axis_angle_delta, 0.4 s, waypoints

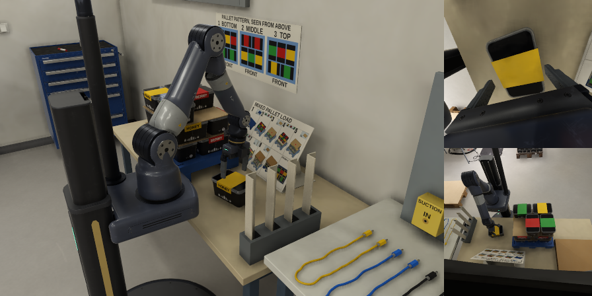R 398 91 120, -12 -3 -99, 96 26 -12, 110. Base. Camera -241 -1004 841, 42 79 -44, 88 -48 -2

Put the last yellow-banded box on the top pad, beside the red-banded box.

position: -0.1 -0.1 -2.6; rotation: -0.04 0.04 1.00 1.0
base: 0.0 0.0 0.0
